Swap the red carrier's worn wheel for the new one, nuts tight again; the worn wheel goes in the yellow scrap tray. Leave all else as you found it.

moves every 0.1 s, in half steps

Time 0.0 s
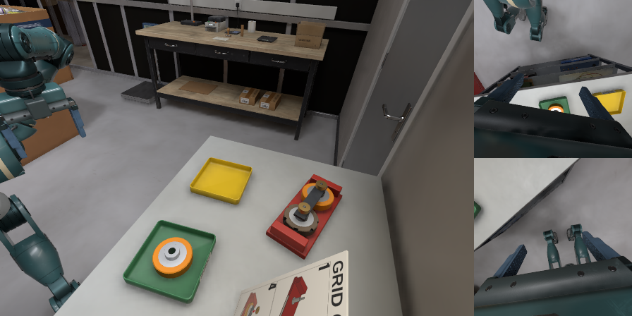C538 R376598291500600500431501428110e307557261 L396586367500600500569500572110e370551435

hold
hold
L500496500
R500502500e500494496 L500490500e500490500
Re500488493 L500486500e500484500
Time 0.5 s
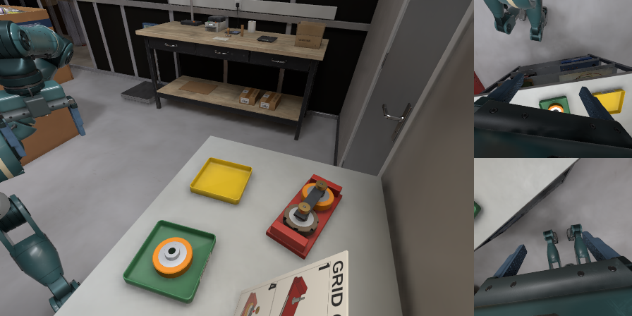C538 R376599291500600500431501427110e307557261 L396585367500600500570500572110e370550435

Re500486493 L500482500e501480502
Re500486493 L500478500e500478500
Re502482492 L500474500e500474500
Re501480490 L500470500e500470500
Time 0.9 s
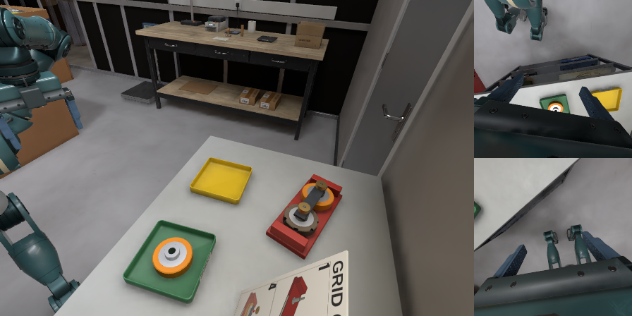C538 R376599291500600500431501428110e308553259 L396580367500600500570500572110e370545435

R500502500e501478490 L500468500e500466500
Re503476489 L500464500e500464500
Re504474491 L500462500e500460500
Re504472491 L500460500e500460500
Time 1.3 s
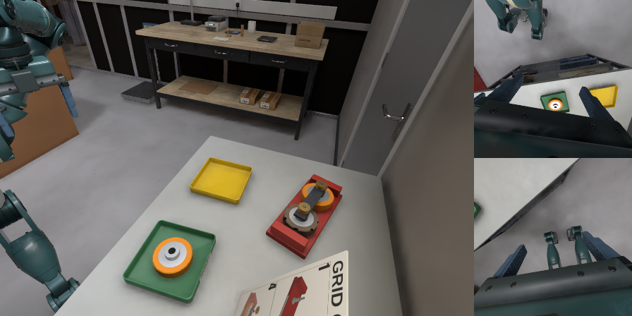C538 R376599291500600500431501428110e308548257 L396572367500600500570500572110e370538435

Re504474491 L500458500e500458500
Re504474491 L500456500e500458500
Re504474491 L500454500e500458500
Re505474492 L500454500e499458498
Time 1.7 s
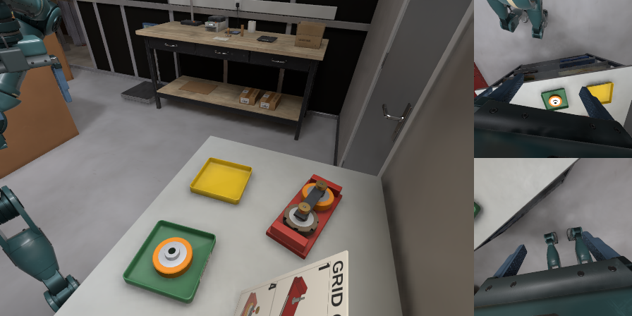C538 R376599291500600501431501428110e309542255 L396562367500600500570500572110e370529435

Re505474492 L500456500e499458498
Re506476494 L500456500e499458498
Re506476494 L500458500e500460500
Re506476494 L500460500e500460500
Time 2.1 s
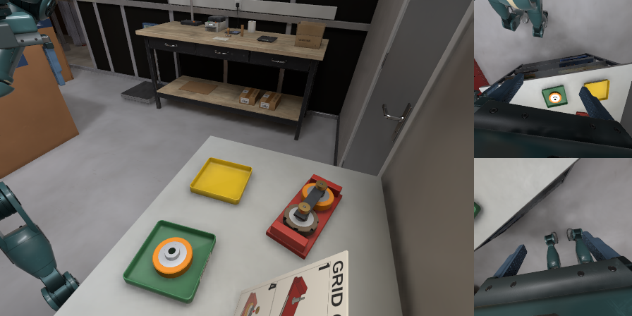C538 R376599291500600501431501428110e310537254 L396553367500600500570500572110e370520435

Re506476494 L500462500e500460500
Re507476496 L500464500e501460502
Re507474496 L500466500e501460502
R500500500e507474496 L500468500e502462503
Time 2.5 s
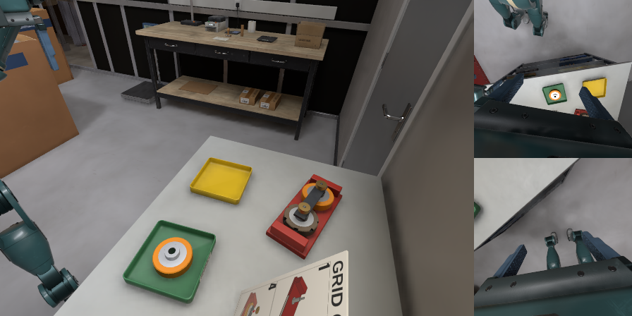C538 R376599291500600501431501428110e311532252 L396545367500600500570500572110e370511435

Re505480497 L500472500e501468502
Re505486497 L500478500e500476500
Re504490500 L500482500e500482500
R500498500 L500484500e500486500
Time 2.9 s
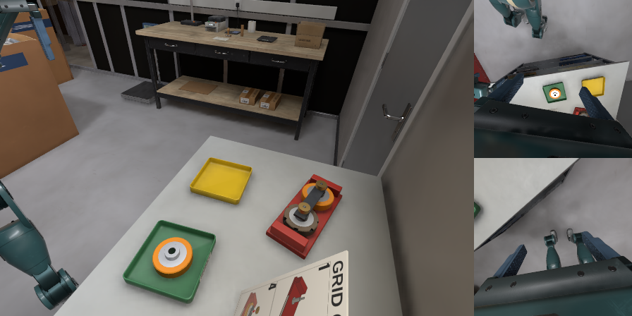C538 R376599291500600501431501428110e313528252 L396540367500600500570500572110e370505435

L500488500e500490500
R500498500 Le500494500
L500498500
hold
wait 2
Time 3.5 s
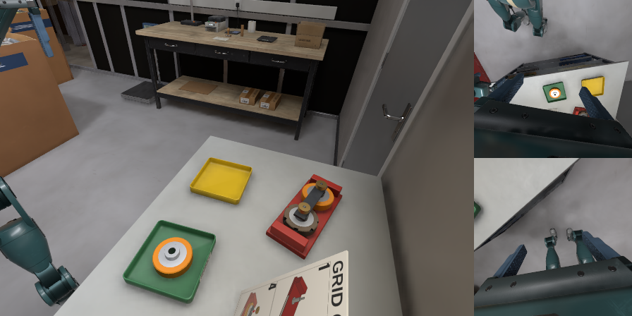C538 R376599291500600501431501428110e313527252 L396539367500600500570500572110e370504435

B499502498
B499506496
B498509494
B498511493
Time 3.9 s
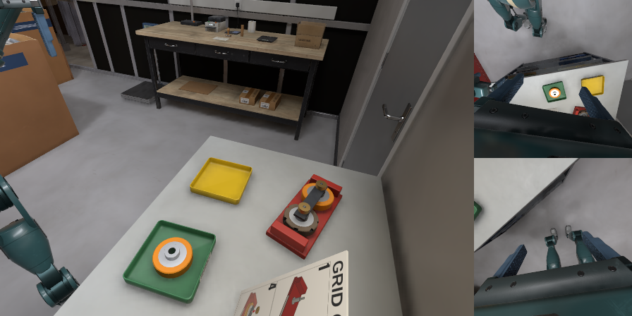C538 R377599292500600501430501428110e313527253 L398539368500600500570500571110e372504436

B497514491
B496517489
B495519488
B495521486
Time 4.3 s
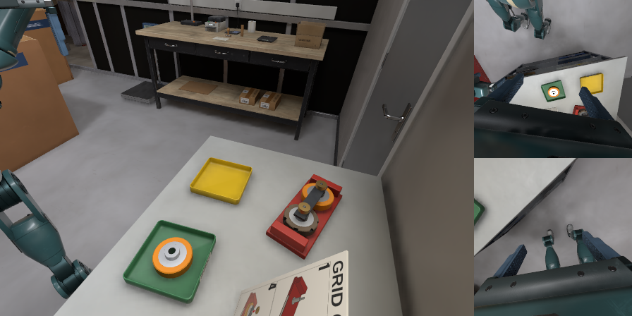C538 R378598296500600501428501431110e313527259 L402539371500600500573500569110e378504440

B495524484
B495527483
B494529482
B494530480
